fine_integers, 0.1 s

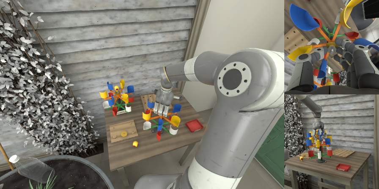R 521 0 241, 0 0 -100, -89 46 0, 25, tips 0 -24 176, 30 18 177, 0 24 178, -30 19 177. Base. Camera 24 153 842, 74 -3 -68, -4 -100 0
52133,-34,24080,16297,-26807,-6,2536,0,-2418,17596,3034,1837,17729,0,2448,17830,-3034,1886,17716,0,0,0

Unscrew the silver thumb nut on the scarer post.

52132,-24,24071,18373,-25435,1,977,0,-1925,17464,3034,1818,17712,0,1836,17631,-3034,1866,17711,-6,0,-1
